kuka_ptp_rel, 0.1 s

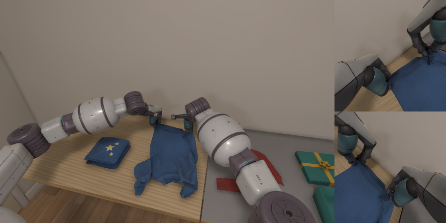R joints 126 31 -83 78 -109 60 -153, 963 -56 108, 4 3 -100, 92 40 5, 0, tips 19 54 151, 30 68 155, 5 68 155. L joints 121 35 -76 88 53 -76 54, 935 118 106, 5 0 -100, -100 -1 -5, 0, tips 20 -52 151, 28 -69 154, 5 -66 152. Torso joints 268. Camera 226 -302 752, 75 37 -56, 42 -91 -4

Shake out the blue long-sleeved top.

R: PTP_REL {A1 -0.47, A2 -1.39, A3 -0.13, A4 -2.72, A5 0.37, A6 -0.41, A7 -1.20}
R: GRIP(0.4)
L: PTP_REL {A1 -0.51, A2 -0.84, A3 -0.04, A4 -2.28, A5 -0.09, A6 0.79, A7 -0.89}
